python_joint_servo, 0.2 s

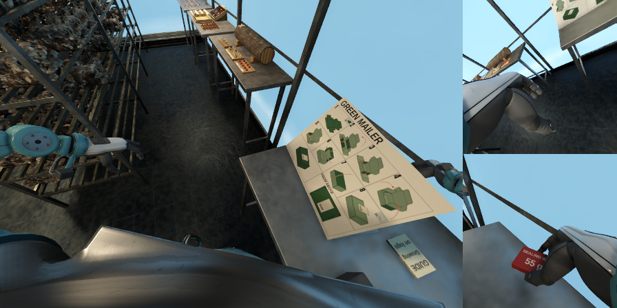R joints 29 68 -39 67 80 -26 37, 524 -561 87, 32 39 -87, 78 -63 0, 31, tips 15 12 124, 15 72 125, 6 44 66. L joints 36 105 -65 121 102 -21 -24, 334 419 149, 0 0 -100, -87 50 0, 67, tips 15 -6 125, 21 -88 126, 4 -88 125. Torso joints 407. Base. Head 11 53. Camera 111 14 595, 59 11 -80, 19 -98 0
right.servo_j([0.506, 1.187, -0.678, 1.175, 1.398, -0.455, 0.654])
right.gripper.move(0.031)
right.move_thumb(0.015, 0.012, 0.124)
right.move_index(0.015, 0.072, 0.125)
right.move_middle(0.006, 0.044, 0.066)
left.servo_j([0.636, 1.831, -1.137, 2.103, 1.783, -0.366, -0.415])
left.gripper.move(0.067)
left.move_thumb(0.015, -0.006, 0.125)
left.move_index(0.021, -0.088, 0.126)
left.move_middle(0.004, -0.088, 0.125)
torso.move(0.407)
base.move(0.000, 0.000, 0.000)
head.move(0.191, 0.927)

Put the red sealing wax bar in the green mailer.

right.servo_j([0.507, 1.203, -0.673, 1.193, 1.401, -0.469, 0.664])
right.gripper.move(0.016)
right.move_thumb(0.015, 0.027, 0.122)
right.move_index(0.016, 0.058, 0.122)
right.move_middle(0.006, 0.044, 0.064)
left.servo_j([0.636, 1.831, -1.137, 2.103, 1.782, -0.366, -0.414])
